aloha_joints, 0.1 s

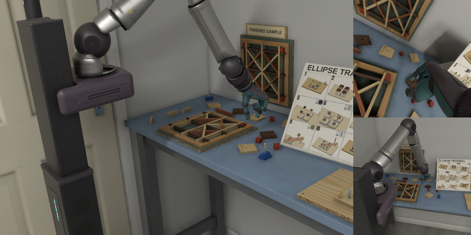R joints 26 58 -4 97 -65 -17 55, 555 -208 962, -3 9 -99, 98 -21 -5, 14, tips 15 26 124, 15 67 125, 7 44 74, -10 40 66, -21 39 59. Torso joints 888. Base. Camera -475 -1225 1508, 53 78 -35, 81 -59 -8
[0.461, 1.008, -0.068, 1.698, -1.134, -0.303, 0.956, 0.15, 0.015, 0.026, 0.124, 0.015, 0.067, 0.125, 0.007, 0.044, 0.074, -0.010, 0.040, 0.066, -0.021, 0.039, 0.059, 0.888, 0.000, 0.000, 0.000]

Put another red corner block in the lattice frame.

[0.427, 1.024, -0.194, 1.701, -0.875, -0.326, 0.887, 0.15, 0.015, 0.026, 0.124, 0.015, 0.067, 0.125, 0.007, 0.044, 0.074, -0.010, 0.040, 0.066, -0.021, 0.039, 0.059, 0.888, 0.000, 0.000, 0.000]
